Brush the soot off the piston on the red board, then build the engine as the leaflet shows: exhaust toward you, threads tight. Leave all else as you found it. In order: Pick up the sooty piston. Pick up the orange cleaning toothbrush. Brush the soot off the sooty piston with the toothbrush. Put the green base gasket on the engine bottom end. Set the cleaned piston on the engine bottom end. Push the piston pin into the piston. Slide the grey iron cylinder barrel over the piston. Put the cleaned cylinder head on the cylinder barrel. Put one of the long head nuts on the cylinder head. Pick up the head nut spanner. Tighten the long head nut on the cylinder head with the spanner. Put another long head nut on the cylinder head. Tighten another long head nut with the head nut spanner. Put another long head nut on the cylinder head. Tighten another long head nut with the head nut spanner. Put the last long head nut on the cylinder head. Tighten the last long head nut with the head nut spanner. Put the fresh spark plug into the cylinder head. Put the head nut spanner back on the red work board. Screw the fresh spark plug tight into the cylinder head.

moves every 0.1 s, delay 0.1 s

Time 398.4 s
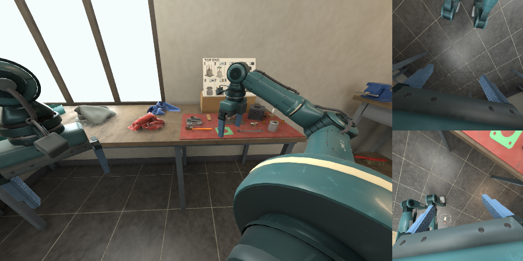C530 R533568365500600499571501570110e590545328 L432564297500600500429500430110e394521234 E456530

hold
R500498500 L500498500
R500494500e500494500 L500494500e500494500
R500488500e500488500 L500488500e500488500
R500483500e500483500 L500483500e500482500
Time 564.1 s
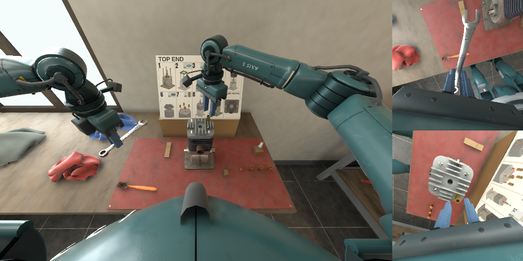C546 R511580352500600500443500582031e574537311 L439579311500600500587500450012e375523271 E500546

R507493496500489500500
R510501495500483500500
R514504494500478500500
R517507492500473500500
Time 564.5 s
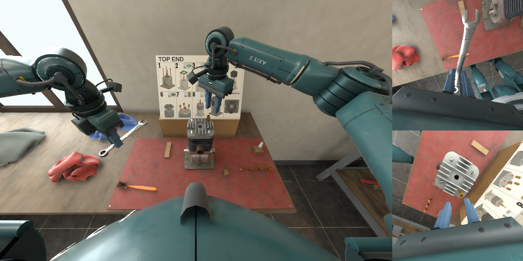C546 R514577350500600500428500570031e576535310 L439579311500600500587500450012e375523271 E500546

R520508490500467500500 L501500500
R523509488500461500500 L506500502500497500500
R526510486500457500500 L514500505500492500500
R529511485500453500500 L523500509500487500500
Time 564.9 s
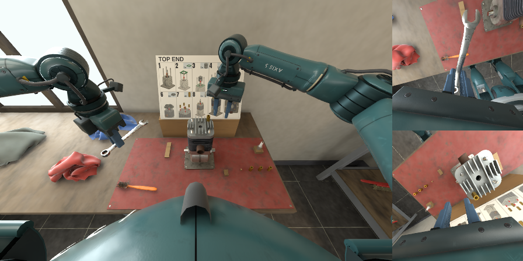C546 R523581346499600500403499526031e586537307 L441579311500600500588500453012e376523272 E500546

R531512485500449499500 L532500513500483500500
R531512485500447499500 L542500517500477500500
R532512484500447499500e530503480 L550501520500472500500e542486540
R532512484500447500500e530502478 L559501523501468500500e551485541
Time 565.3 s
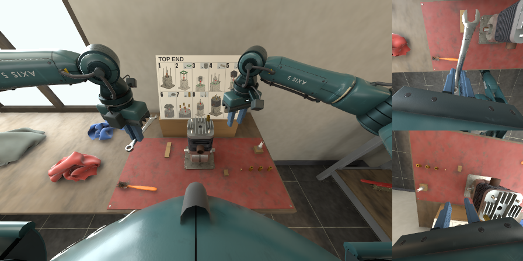C546 R536586339500600500411500454031e598540301 L456579317500600499598500480012e386519284 E500546

R532512484500447500500 L564500525501464499500e560487539
R531512484500448499500 L567501527501462499500e564491535
R530512485500450499500 L566501527500463499500e565494528
R527510486499455499500 L561501524501466499500
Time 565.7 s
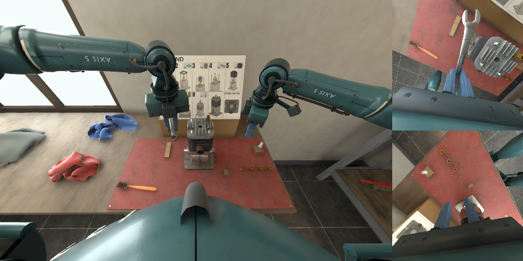C546 R549591333500600500467500405031e610542291 L482580328500600499595501531012e410514301 E500546

R524509487499459500500 L555500522501469499500
R520508489500465500500 L544500518501475499500
R518508491500470500500 L535500515501480499500
R514509493500476499500 L525500511501486500500
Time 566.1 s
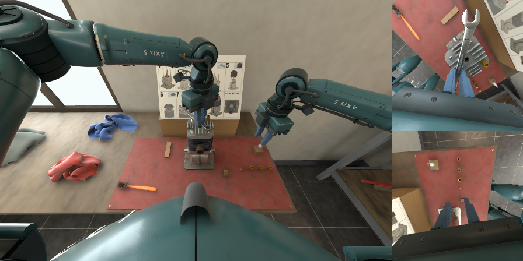C546 R559595328500600500523500403031e618543282 L504580337500600500574500567012e433514308 E500546

R511513495500481499500 L516499507500491500500
R508524496500486500500 L508500504500495500500
R506536497500490500500
R504551498500494500500
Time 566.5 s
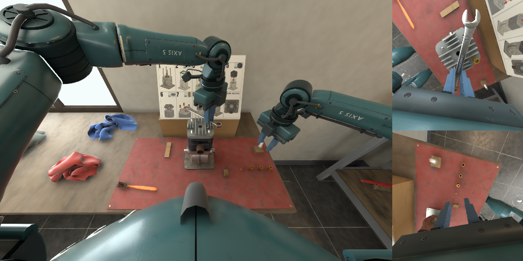C546 R564602326500600500547500412031e621545278 L510580339500600500566500575012e443514309 E500546

R502561499 L499499500
R500561500e494518504
R500555500
R500540500
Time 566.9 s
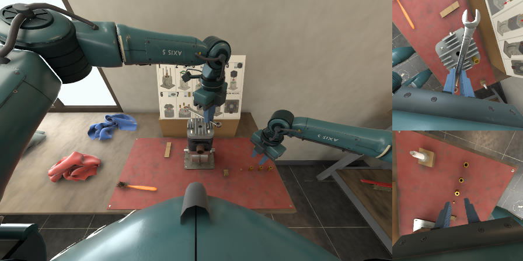C546 R564627325500600499551500414031e620553277 L510580339500600500566500575012e442514308 E500546

R500527500500500500500
R500513500
R500504500
hold
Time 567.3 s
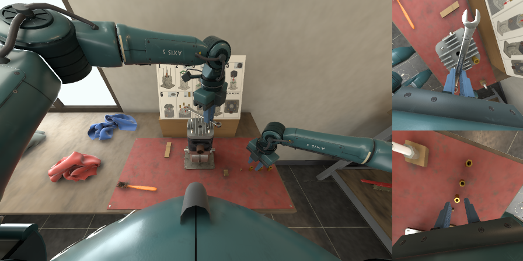C546 R564637325500600499551499414031e618557279 L510580339500600500566500575012e442514308 E500546

hold
hold
hold
hold
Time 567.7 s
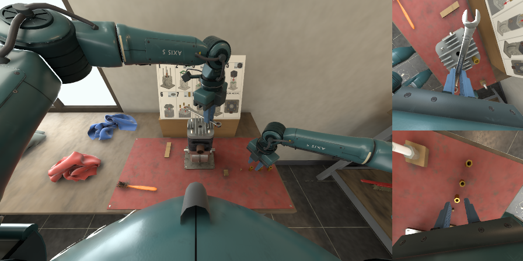C546 R564637325500600499551500414031e618557279 L510580339500600500566500575012e442514308 E500546

R499508501
R499515501500499500500
R499518500
R499515500500500500469
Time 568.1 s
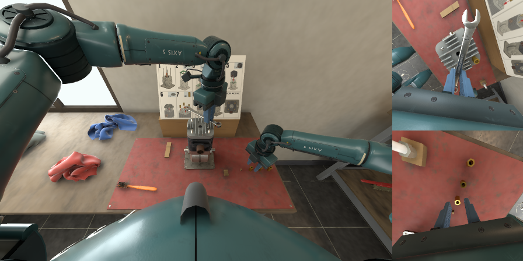C546 R564641325500600499551500414031e618559279 L510580339500600500566500575012e442514308 E500546

R500509500
hold
hold
R500500500
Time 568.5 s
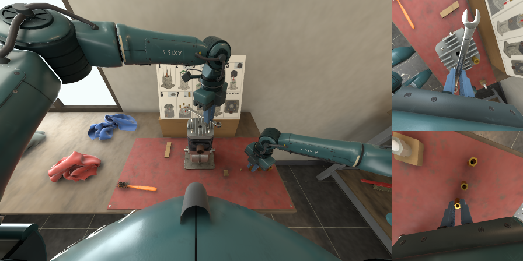C546 R564644326500600499551499414013e617560280 L510580339500600500566500575012e442514308 E500546

hold
hold
hold
R500491500
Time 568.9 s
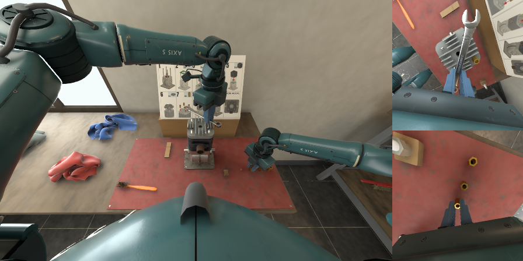C546 R564644326500600499551500414012e617560280 L510580339500600500566500575012e442514308 E500546

R500480500
R502472501500498500500
R504469503500496500500 L502500500
R510467507500492500500 L510501498
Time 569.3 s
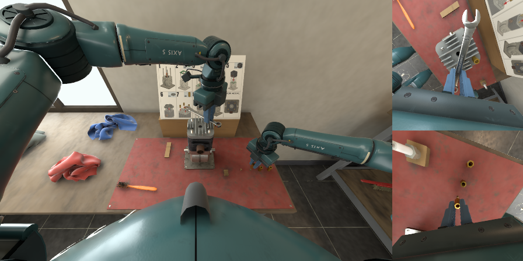C546 R565635326500600500553500415012e618557279 L510580339500600500566500575012e442514308 E500546

R516466511500487500500 L520501495
R523461515500482500500 L534502490500499500500
R528457519499478499500 L544503488
R532452522499476499500 L548503487501499500500
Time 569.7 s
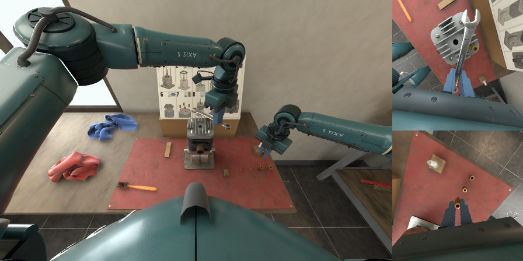C546 R572620331500600500569500428012e621551276 L520581337500600500565500576012e450515308 E500546

R532451521500475500500 L544503489501499499500
R529455519500477500500 L532505492501499499500
R524462516500481500500 L520508496
R516473512500486499500 L507513500
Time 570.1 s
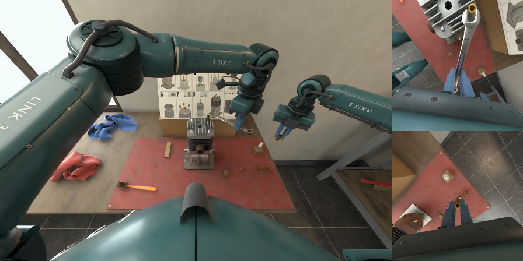C546 R585600340500600500589500455012e623544275 L536583333500600500564500577012e466518306 E500546

R511482508500490499500 L499515501
R505492504 L497510501
hold
hold
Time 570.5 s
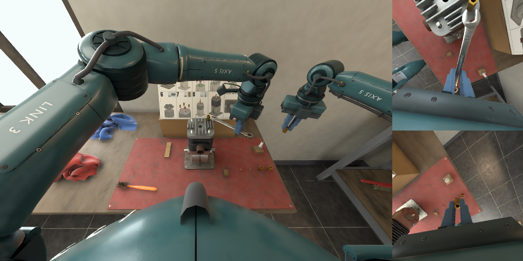C546 R589594343500600500594500466012e623542276 L537588333501600501564499577012e468521306 E500546

L500500500
hold
L498500501
R501500500 L496500501
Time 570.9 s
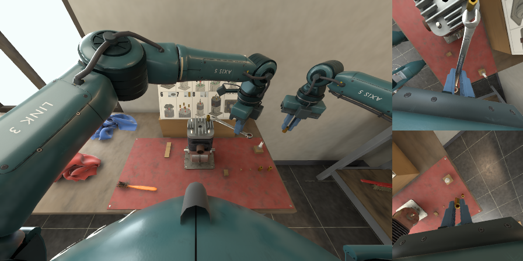C546 R589594343500600500594499466012e623542276 L537588333501600501564499577012e468521306 E500546

L495500502
L495500503
L495499503
L494500502
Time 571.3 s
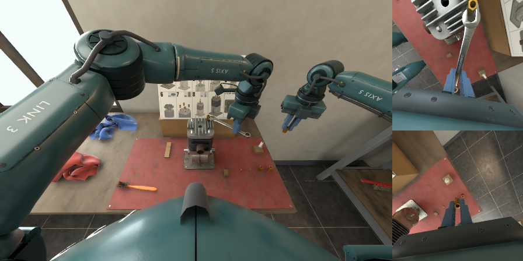C546 R589594343500600500594499466012e623542276 L535588334501600501565499576012e466521306 E500546

L493500503
L494500502
L495499502
L495499502
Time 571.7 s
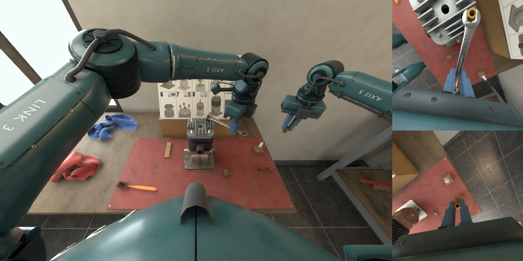C546 R589594343500600500594499466012e623542276 L533588335501600501565499576012e464521307 E500546

L495500502
L494500502
hold
hold
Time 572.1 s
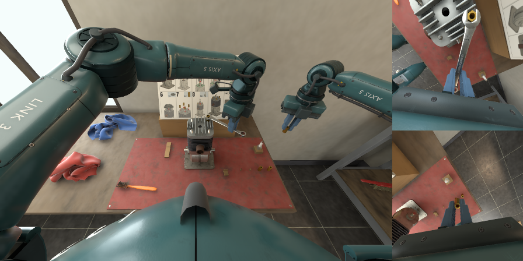C546 R589594343500600500594500466012e622542276 L532588335501600500565499576012e462520308 E500546

L499500501500499500500
hold
hold
L499500501500499501500
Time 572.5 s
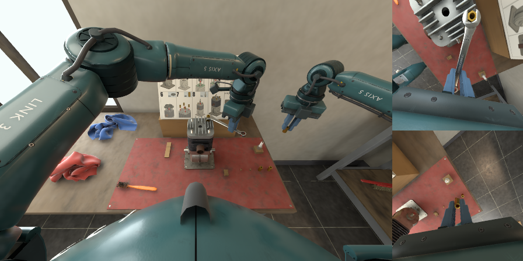C546 R589594343500600500594499466012e623542276 L532587335502600500565499576012e462520307 E500546

hold
hold
L495501497500502501500
L491501494500507501500
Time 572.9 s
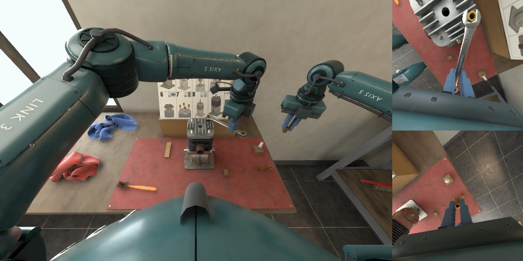C546 R589594343500600500594499466012e623542276 L532587335501600500565499576012e463521307 E500546

L487501490500512501500
L484501488500516501500
L482501488500517501500
L481500489500517502500
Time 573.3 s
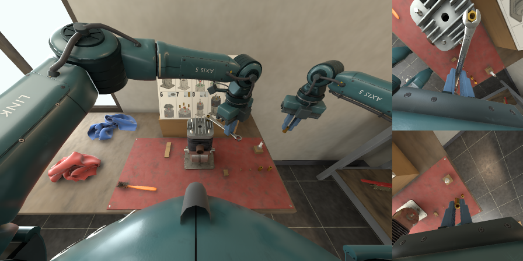C546 R589594343500600500594500466012e623542276 L528588331501600501580499560012e457519308 E500546

L480501490500518502500
L479501491500518502500
L478501492500518502500
L478500493500517502500
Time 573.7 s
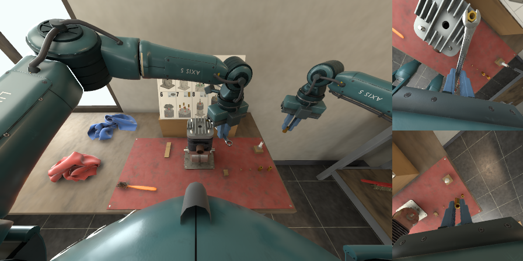C546 R589594343500600500594500466012e623542276 L521588327501600501593499536012e450518309 E500546

L477501495500518502500
L477501496500518502500
L476501497500518502500
L476500499500518502500
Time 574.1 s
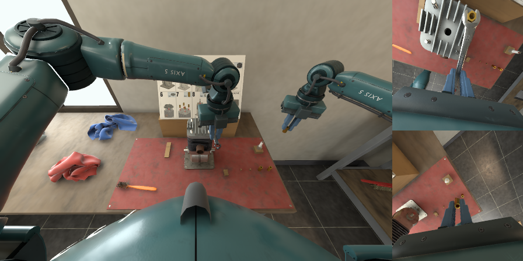C546 R589594343500600500594500466012e622542276 L514588325502600501599498510012e442518310 E500546

L476500500500518502500
L476500502500518502500
L476500503500518502500
L476500505500518502500
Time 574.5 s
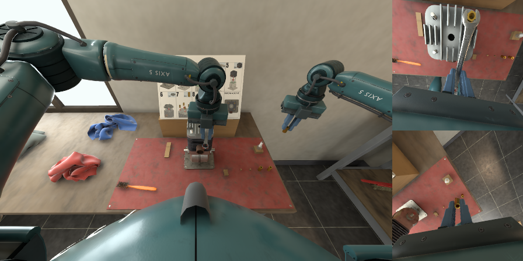C546 R589594343500600500594500466012e622542276 L507588325502600500599498483012e434519309 E500546

L476500507501519502500
L476500508501519502500
L476500510501519502500
L477500511501519502500
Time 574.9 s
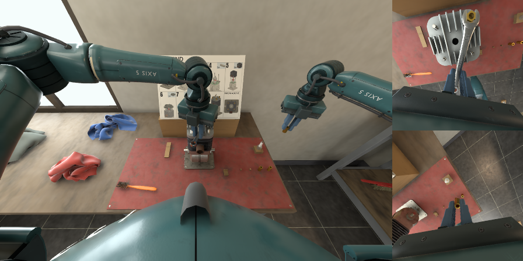C546 R589594343500600500594500466012e622542276 L499588327502600500590498457012e427520309 E500546

L478500513501519502500
L478500515501519502500
L479500516501519502500
L480500518502520502500
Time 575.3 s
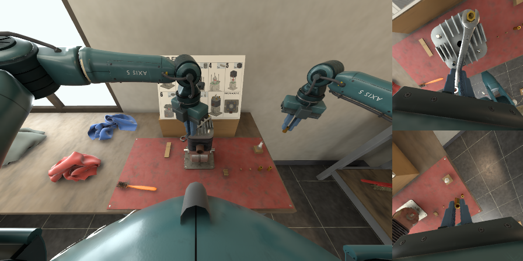C546 R589594343500600500594500466012e622542276 L493588331502600499576498435012e422522308 E500546

L481500520502520502500
L482500521502520502500
L484500522502520502500e495499498
L485500523502520502500
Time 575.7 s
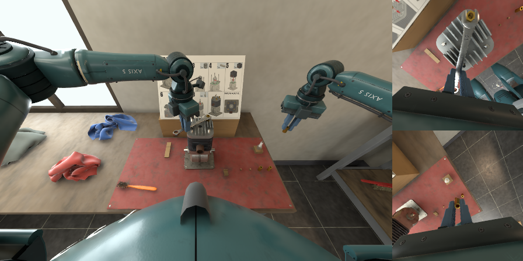C546 R589594343500600500594500466012e622542276 L488588337502600498555497417012e419524308 E500546

L487500523503518501500
L489500521503515501500
L492500517503510501500
hold
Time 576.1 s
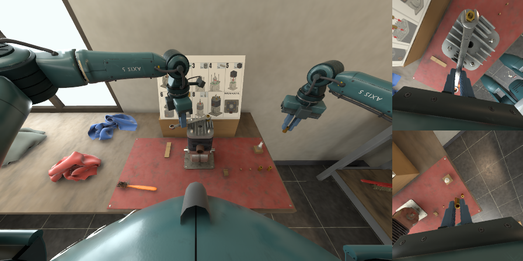C546 R589594343500600500594500466012e623542276 L485588342502600498536497407012e419525308 E500546

hold
hold
L495500512503504501500
L494500513503506501500
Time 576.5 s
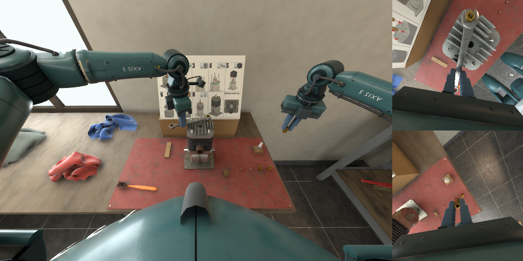C546 R589594343500600500594500466012e623542276 L485588342502600498535497406012e419525308 E500546

L494500514503507501500
L495500514503507501500
L495500514503507501500
L495500515503507501500
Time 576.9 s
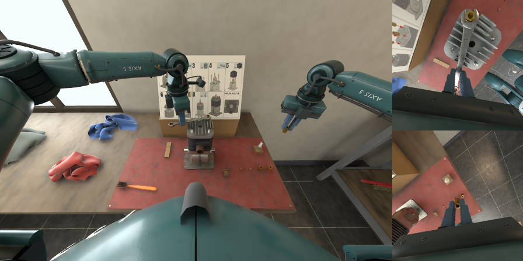C546 R589594343500600500594500466012e623542276 L485588344501600497528497404012e419526308 E500546

L495500515503507501500
L496500515503507501500
L496500515503507501500
L496500515503507501500
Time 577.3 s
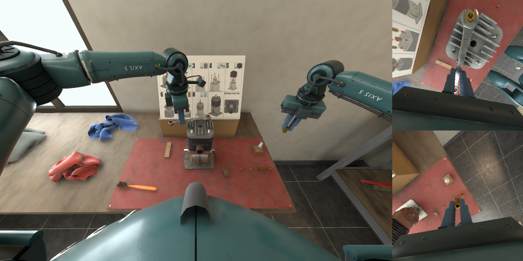C546 R589593343500600500594500466012e623542276 L484588346501600497522497402012e420526309 E500546

L496500515503507501500
L497500515503507501500
L497500515503507501500
L497500516503507501500
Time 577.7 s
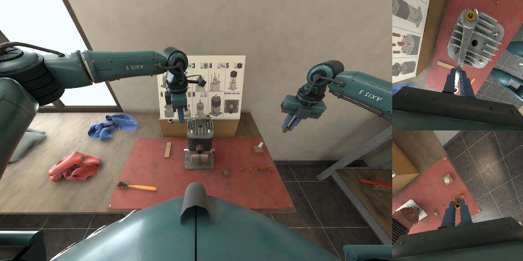C546 R589593343500600500594500466012e623542277 L484588348501600497515497401012e421526309 E500546

L497500516503507500500
L498500516503507500500
L498500516504507500500
L499500516504507501500
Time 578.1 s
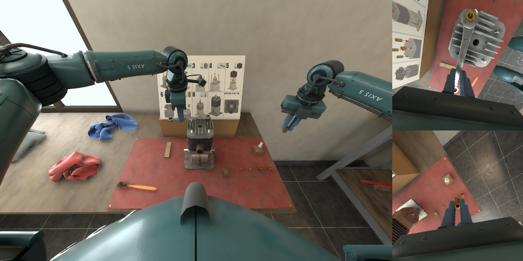C546 R589593343500600500594500466012e623542277 L484588350501600497508497400012e422527309 E500546

L499499516504507500500
L499500516503507500500
L499499516503507500500
L500499516504507500500
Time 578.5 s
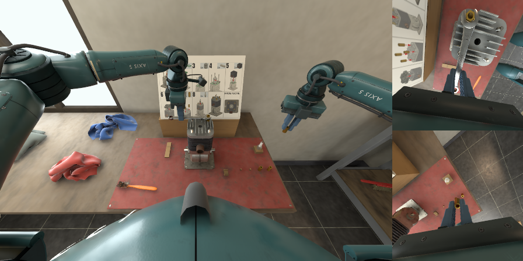C546 R589593343501600500594500466012e623542277 L483588352501600497501497400012e423527310 E500546

L500499516504507500500
L500499516504507500500
L501499516504507500500
L501499516504507500500
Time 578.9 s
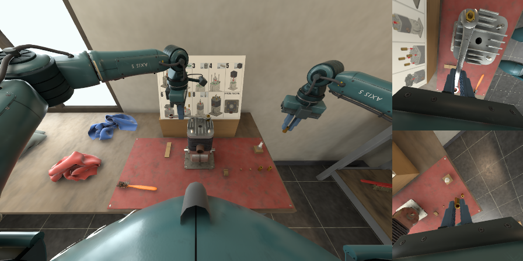C546 R589593343501600500594499466012e623542277 L483588353500600497494497400012e424528310 E500546

L501499516504507500500
L502499516504507499500
L502499516504507499500
L502499516504508499500
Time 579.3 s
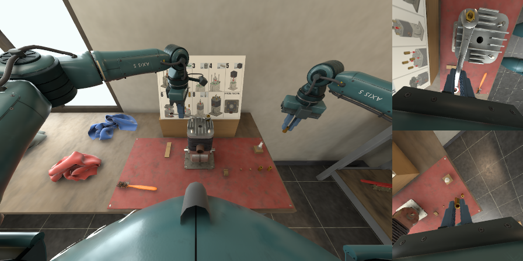C546 R589593343501600500594499466012e623542277 L484588355500600497488497401012e426528311 E500546

L503499516504508499500
L503499517504508499500
L503499518
L500502503500498500500
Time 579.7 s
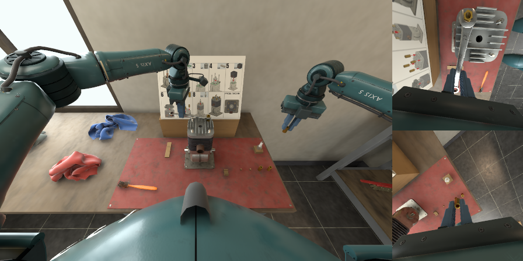C546 R589593343501600500594499466012e623542277 L484588356500600495482495402013e427529311 E500546

hold
L501502503501501500500
hold
hold
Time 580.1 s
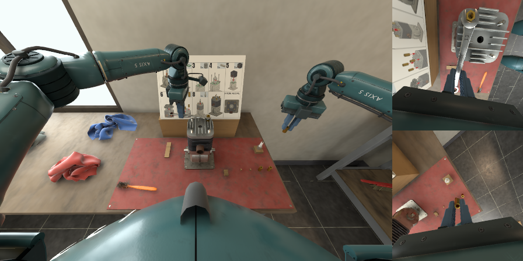C546 R589594343501600500594499466012e623542276 L483588355500600495486495401012e426529310 E500546

L502501507501503500500
L502501510501504500500
L503501512502505500500
L503500514502505500500
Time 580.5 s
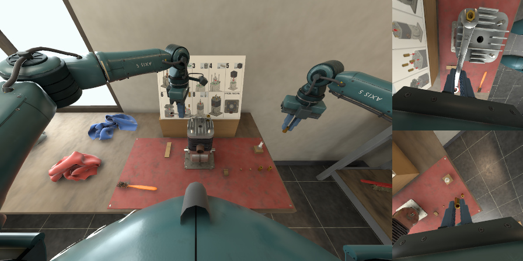C546 R589593343501600500594499466012e623542277 L484588356500600493485493401012e428529311 E500546

hold
hold
hold
L502500511505502499500
